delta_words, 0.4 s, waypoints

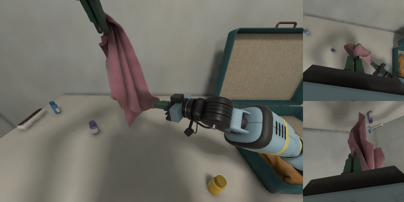R 24 245 337, -74 29 61, -63 1 -78, 3. L -133 -11 335, 0 81 58, 100 4 -6, 4. Base. Head 0 34. Camera 523, 0 57 83, 100 0 0

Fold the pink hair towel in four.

R right 46 up 31 away 1 tipnear 1 ccw 4 tipright 6 close 3 L left 6 down 20 tipnear 5 cw 4 tipleft 3 close 2 B500500500
